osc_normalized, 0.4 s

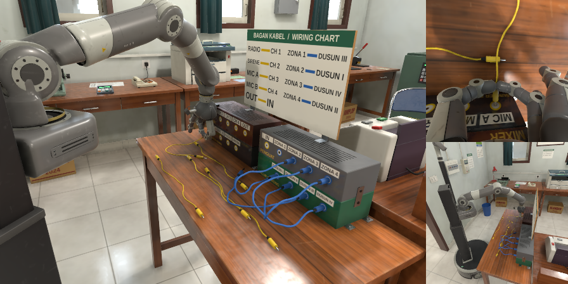R 769 -93 30, 8 9 -99, 63 76 12, 0, tips 0 -14 158, 30 95 176, 0 8 160, -30 95 176. Base. Camera -349 -600 494, 86 36 -37, 39 -92 0

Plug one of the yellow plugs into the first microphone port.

[0.028, -0.017, 0.068, -0.042, -0.065, 0.105, 1.00, 0.000, 0.012, -0.004, 0.000, 0.000, 0.000, 0.000, -0.023, -0.016, 0.000, 0.000, 0.000, 0.000, 0.000, 0.000]
